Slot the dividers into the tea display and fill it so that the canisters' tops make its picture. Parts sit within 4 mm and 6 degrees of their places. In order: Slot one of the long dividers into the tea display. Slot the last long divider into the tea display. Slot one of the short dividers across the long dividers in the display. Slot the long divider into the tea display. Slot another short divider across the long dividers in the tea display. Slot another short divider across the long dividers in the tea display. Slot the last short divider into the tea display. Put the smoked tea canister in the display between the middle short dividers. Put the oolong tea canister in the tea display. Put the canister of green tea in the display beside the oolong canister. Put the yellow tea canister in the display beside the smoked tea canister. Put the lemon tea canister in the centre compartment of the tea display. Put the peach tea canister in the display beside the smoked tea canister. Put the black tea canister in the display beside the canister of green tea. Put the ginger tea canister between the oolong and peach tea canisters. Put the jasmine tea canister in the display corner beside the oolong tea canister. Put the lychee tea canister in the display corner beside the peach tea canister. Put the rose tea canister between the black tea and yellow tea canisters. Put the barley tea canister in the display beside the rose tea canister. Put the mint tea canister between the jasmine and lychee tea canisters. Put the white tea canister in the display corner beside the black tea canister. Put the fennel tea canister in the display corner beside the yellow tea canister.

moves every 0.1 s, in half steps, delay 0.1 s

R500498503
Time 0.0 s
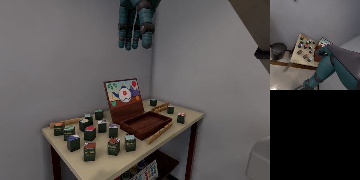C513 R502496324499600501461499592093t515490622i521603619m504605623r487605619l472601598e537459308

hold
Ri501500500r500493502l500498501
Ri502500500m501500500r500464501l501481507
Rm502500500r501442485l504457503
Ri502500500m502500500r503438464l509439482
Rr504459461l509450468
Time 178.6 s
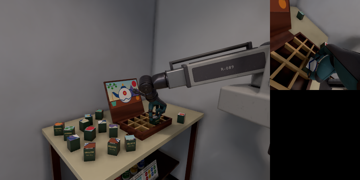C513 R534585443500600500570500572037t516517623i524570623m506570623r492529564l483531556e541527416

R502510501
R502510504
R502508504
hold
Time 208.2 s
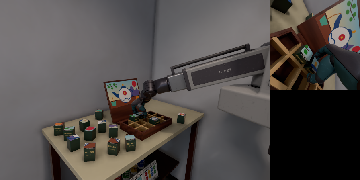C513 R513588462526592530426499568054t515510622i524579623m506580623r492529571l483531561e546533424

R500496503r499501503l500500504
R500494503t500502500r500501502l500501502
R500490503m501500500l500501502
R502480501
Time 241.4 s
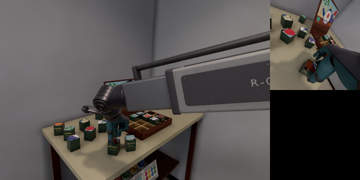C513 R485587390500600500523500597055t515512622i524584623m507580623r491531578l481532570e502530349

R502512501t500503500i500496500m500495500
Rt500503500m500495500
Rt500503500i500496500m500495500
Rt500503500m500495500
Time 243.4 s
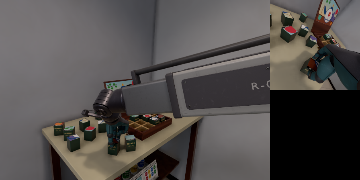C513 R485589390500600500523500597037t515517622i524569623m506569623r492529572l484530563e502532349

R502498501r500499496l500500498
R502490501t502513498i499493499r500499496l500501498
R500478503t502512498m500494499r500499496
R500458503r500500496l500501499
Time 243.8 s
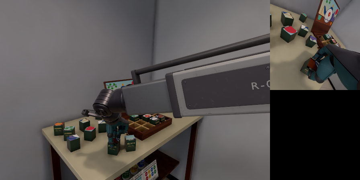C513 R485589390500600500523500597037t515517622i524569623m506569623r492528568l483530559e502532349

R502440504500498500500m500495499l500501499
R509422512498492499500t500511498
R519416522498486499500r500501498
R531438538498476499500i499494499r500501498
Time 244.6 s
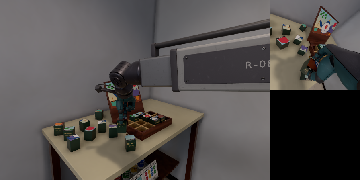C513 R493568400502600498500502600037t515517622i524569623m507569623r492529564l483531556e515514357

R547506557497462498500
R549508559497462498500
R549510559498462496500
R547510557498462496500
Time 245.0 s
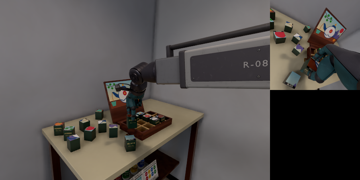C513 R503569412505600497473505596037t515517622i524569623m507569623r492529564l483531556e528514369

R547510557500462497500
R547510557500462497500
R547510557501462496500
R543510552501464496500
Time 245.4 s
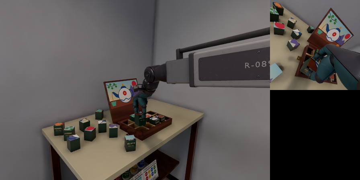C513 R513571423509600498448507585037t515517622i524569623m507569623r492529564l483531556e539515382

R537512545500468497500
R528514533500476497500
R520516523500484497500
R510514513
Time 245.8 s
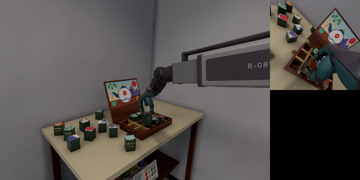C513 R521574433512599500431508571037t515517622i524569623m507569623r492529564l483531556e547518393

R504510505
R502506501
R500504500
R500504500
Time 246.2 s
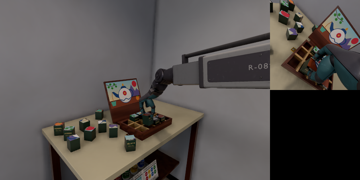C513 R522576434513599500428509569037t515517622i524569623m507569623r492529564l483531556e549519395

hold
R502500501
hold
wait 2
R502500501501500498500
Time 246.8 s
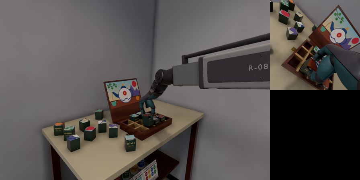C513 R522577434513599500429509569037t515517622i524569623m507569623r492529564l483531556e549520395

R505504504504500498500
R506508502
R505508504503500500500
R500506503
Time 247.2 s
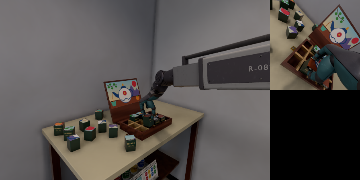C513 R523578434514599502429508570037t515517622i524569623m507569623r492529564l483531556e549521395

R497506500t501511499m499494498
R497506500
R499508502
R503510502500500503500
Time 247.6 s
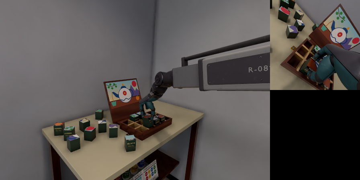C513 R522579435514599503429508570037t515516622i524569623m506569623r492529564l483531556e548522394

R507510500500500507500
R509508502500502510500
R509508502500500510500
R509510502500500510500
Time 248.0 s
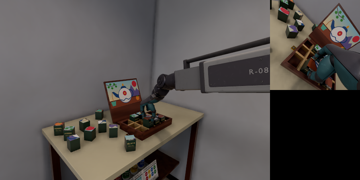C513 R523582435509600503429504570037t515516622i524569623m506569623r492529564l483531556e551524394

R508510503499500512500
R506512502499500512500
R504512501
R502512501
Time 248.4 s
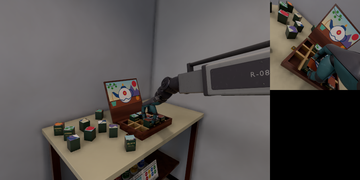C513 R524584435501600503428499570037t515516622i524569623m506569623r492529564l483531556e555527394

R500510500
R500510500t499511498
R502506501
hold
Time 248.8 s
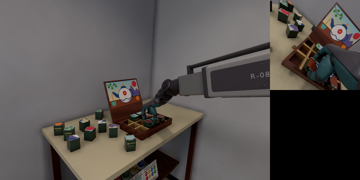C513 R524586434501600503428499570037t515516622i524568623m506569623r492529564l483531556e555529394

hold
Rt500510498
Rt500505499i500497499m500497499
Rt501500500i500501500m500501500r500499500
Rt500499500r500500499
Ri500501500m500501500r500500499
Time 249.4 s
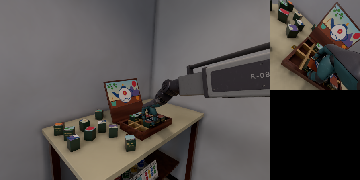C513 R524586435501600503428499570039t515515622i524569623m506569623r492529564l483531556e555530394

Rt500499500i500501500m500501500r500501500
Rt500499500i500502500m500502500
Rt500495500i500505500m500506500r500500501l500500502
Rt500494500i500511500m500511500r499500503l500500506
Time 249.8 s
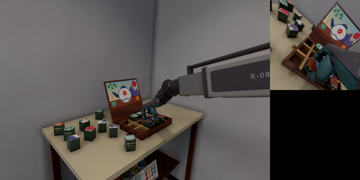C513 R524586435501600503428499570042t515514622i524571623m506571623r493529565l483531557e555530394

Rt500492500i500514500m500513500r499499506l500500509
Rt500493500i500512500m500511500r499501509l500499508
Rt500496500l500501507
Rt500500499r500502505
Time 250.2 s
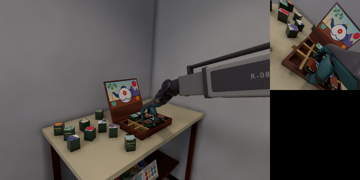C513 R524586435501600503428499570063t515506622i524585623m506584623r492529572l482531564e555530394

Rl500502504
Rt500503500r500501502
R500496503
R500492503l500500502
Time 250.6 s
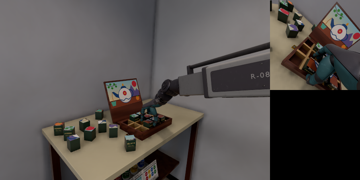C513 R524586435501600503428499570065t515507622i524587623m506587623r492531577l482532569e555530394

R500486500
R500480500
R494476488500504500500
R483478470500514500500
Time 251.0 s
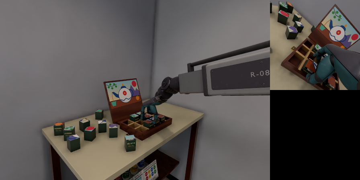C513 R524583434501600503429499570064t515508622i524587623m506587623r492531578l482532570e555527394

R468482446499522502500
R458486429497528500500
R453488423498532499500
R452490420498534499500
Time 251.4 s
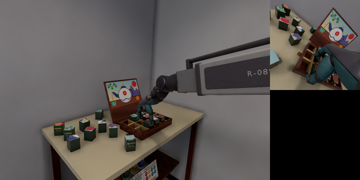C513 R517579422501600502441499581064t515508622i524587623m506587623r492531578l482532570e549524382

R454490421499532502500
R452490420499532502500
R455490427499532502500
R461492436499528502500
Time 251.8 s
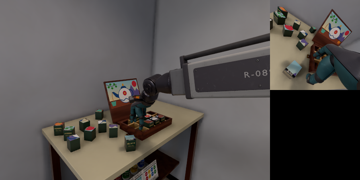C513 R507577405501600501461499592064t515508622i524587623m506587623r492531578l482532570e538521364

R473504455499520502500
R487518478497510500500
R496522492
R500514500
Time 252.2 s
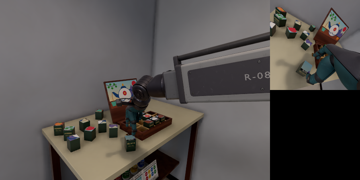C513 R502579397500600500473500596064t515508622i524587623m506587623r492531578l482532570e530522354

R502506504
R502502504
hold
hold
R500510503t500502500i500501500m500498500
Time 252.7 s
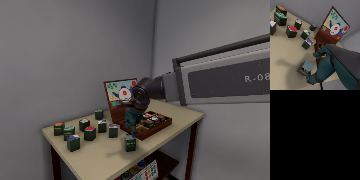C513 R502580397500600500473500596064t515508622i524587623m506587623r492531578l482532570e530523354

R499522504t500505500i500499500m500495500
R499530504
R499530504i500497500m500495500
R500528503t500502500i500497500m500495500
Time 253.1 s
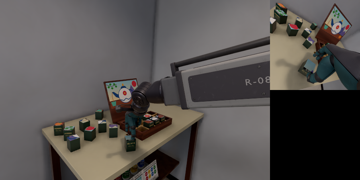C513 R501585397500600500473500596057t515512622i524586623m506583623r492531578l482532570e530526355

R502524501i500497500m500495500
R502518501t500502500i500497500m500494500
R500510503t500502500i500497500m500494500
R500506503t500503500i500497500m500494500
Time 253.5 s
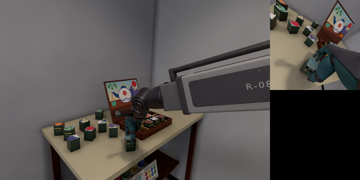C513 R501589397500600500473500596050t515514622i524583623m506576623r492531578l482532570e529531355

Rt500503500i500497500m500494500
Rt500503500i500497500m501494500
Ri500497500m501494500
Rt499498500i500497500m500499500
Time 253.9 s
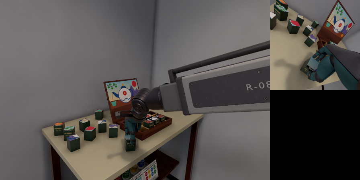C513 R501590397500600500473500596043t516516623i524579623m506570624r492531578l482532570e529531355

Ri500496500m500500499
Ri500494500
Ri500493499
Ri500493500
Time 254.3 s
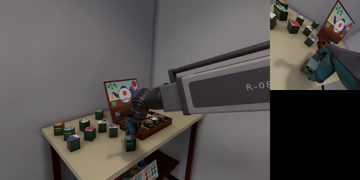C513 R501590397500600500473500596043t515514623i524574623m507570623r492531578l482532570e529531355

Ri500494500
hold
Rt500503499
Rt501509498m500497499
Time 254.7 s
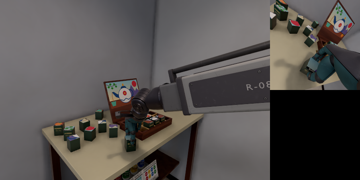C513 R501590397500600500473500596041t515513623i524568623m507570623r492531578l482532570e529531355

Rt501514498i499496499m500495499r500499496l501500497
Rt501515497i499493498m499494498l502499496
Rt501513498i499492498r500499496
Rt501514498i499491498m499493498r500499496l502499496
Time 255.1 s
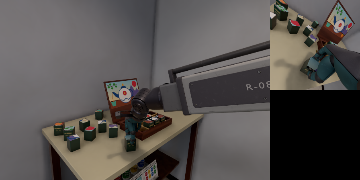C513 R501590397500600500473500596037t515517622i524569623m506569623r492530575l483531567e529531355

Rr500499496l501499496
Rr500499496
R502498501i499492499r500499496l501499496
R502490501t501513498r500499496
